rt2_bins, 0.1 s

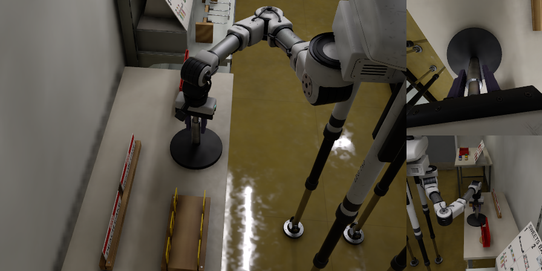R 577 -37 863, 0 1 -100, 98 -20 0, 35. Base. Camera 507 808 1845, 4 -64 -77, -100 -6 1

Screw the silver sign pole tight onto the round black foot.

0 128 128 128 128 128 132 158 128 128 128
